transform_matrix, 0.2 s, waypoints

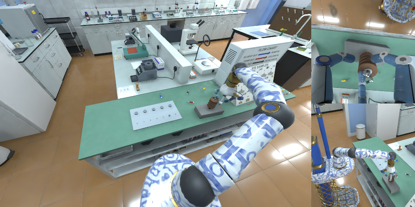R 513 -364 156, 0 -1 -100, 22 98 -1, 45, tips 0 -29 133, 25 14 133, -30 14 134. Base. Camera 19 143 733, 67 -7 -74, -10 -99 0
matrix: -0.976 0.219 0.003 0.513 0.219 0.976 -0.011 -0.364 -0.005 -0.010 -1.000 0.156; gripper: 0.045; thumb: 0.000 -0.029 0.133; index: 0.025 0.014 0.133; middle: -0.030 0.014 0.134
base: 0.000 0.000 0.000

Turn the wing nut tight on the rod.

matrix: -0.992 0.125 0.004 0.505 0.125 0.992 -0.010 -0.362 -0.005 -0.010 -1.000 0.171; gripper: 0.041; index: 0.024 0.014 0.132; middle: -0.024 0.011 0.132
